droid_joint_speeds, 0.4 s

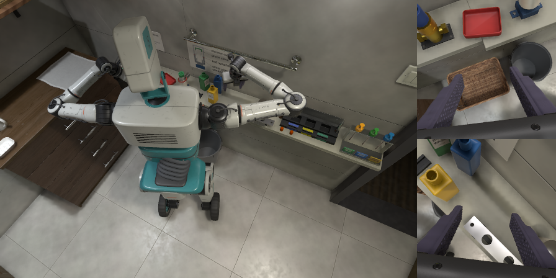R joints 103 82 -91 135 -96 80 40, 399 -296 160, 37 8 -92, 24 -97 1, 78. L joints 37 72 -26 128 -100 77 11, 445 259 149, 43 -31 -85, -59 -81 0, 75. Torso joints 303. Base. Camera -532 -294 1111, 52 9 -85, 8 -99 -6

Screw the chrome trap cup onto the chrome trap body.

[-0.14, 0.85, -0.03, 0.02, -0.19, -0.33, -0.46, 0.39, 0.00, 0.00, 0.00, 0.00, 0.00, 0.00, 0.00, 0.41, -0.001, 0.000, 0.000, 0.000]
